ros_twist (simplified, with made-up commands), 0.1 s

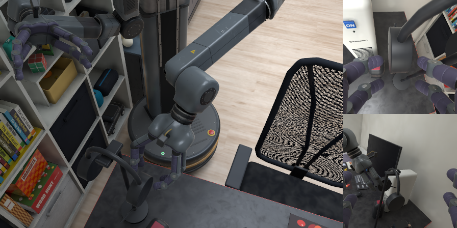R 356 -521 1278, 99 10 -7, 12 -95 28, 151, tips 22 -87 176, 22 87 176, -22 87 176, -22 -87 176. L 654 -398 1082, 20 -60 -78, -85 -50 17, 54, tips 22 37 176, 22 -37 176, -22 -37 176, -22 37 175. Camera 997 -499 1810, -54 26 -80, 44 90 0

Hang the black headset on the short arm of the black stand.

right_twist: {linear: {x: 0.000, y: 0.000, z: 0.000}, angular: {x: 0.00, y: 0.00, z: 0.00}}
right_gripper: {position: 0.151}
right_thumb: {thumb_x: 0.000, thumb_y: 0.000, thumb_z: 0.000}
right_index: {index_x: 0.000, index_y: 0.000, index_z: 0.000}
right_middle: {middle_x: 0.000, middle_y: 0.000, middle_z: 0.000}
right_ring: {ring_x: 0.000, ring_y: 0.000, ring_z: 0.000}
left_twist: {linear: {x: -0.064, y: 0.156, z: 0.040}, angular: {x: 0.00, y: 0.00, z: 0.00}}
left_gripper: {position: 0.054}
left_thumb: {thumb_x: 0.000, thumb_y: 0.000, thumb_z: 0.000}
left_index: {index_x: 0.000, index_y: 0.000, index_z: 0.000}
left_middle: {middle_x: 0.000, middle_y: 0.000, middle_z: 0.000}
left_ring: {ring_x: 0.000, ring_y: 0.000, ring_z: 0.000}
